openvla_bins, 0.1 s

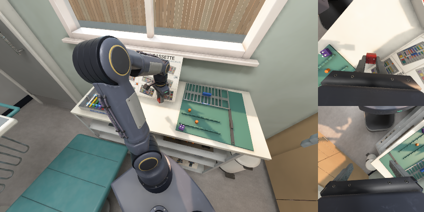R 450 140 286, 0 62 78, -62 -61 49, 110. L 8 -44 698, 1 62 78, -53 -66 53, 29. Base. Head 52 52. Camera 621, 0 -62 -78

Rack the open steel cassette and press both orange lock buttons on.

128 128 128 128 128 128 255 106 125 130 128 139 143 48 128 128 128 128 128
